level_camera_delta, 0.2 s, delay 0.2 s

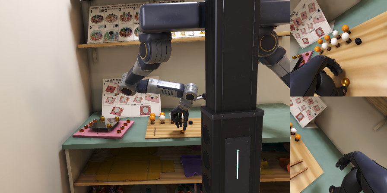R 531 206 1262, -5 99 13, -33 -14 93, 50, tips 15 14 124, 24 79 126, 6 79 125, -10 41 66, -22 39 60. L 173 414 1154, 0 100 0, 36 0 -93, 34, tips 15 -22 124, 24 -71 125, 6 -71 125, -10 -41 66, -21 -39 60. Base. Camera 460, -1 20 98, 100 6 0

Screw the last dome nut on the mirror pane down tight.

R500500500500500500499t500500500i501500500r500500500l500500500 L500522499500500500487t500492500i500506500m500508500r500500500l500500500 B500500500
